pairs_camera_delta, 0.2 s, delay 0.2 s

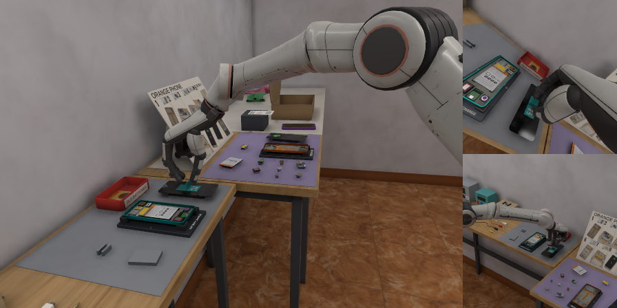R -126 60 860, 3 93 37, -97 -7 25, 19, tips 21 46 177, 33 86 178, 9 87 178, -14 57 94, -30 55 85. Camera 409, -5 -93 -35

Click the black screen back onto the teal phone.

position x=+1 y=+17 z=+6 grip=-1 thumb thumb_x=+0 thumb_y=+0 thumb_z=+0 index index_x=+0 index_y=+1 index_z=+0 middle middle_x=+0 middle_y=-1 middle_z=+0 ring ring_x=+0 ring_y=+0 ring_z=+0 little little_x=+0 little_y=+0 little_z=+0
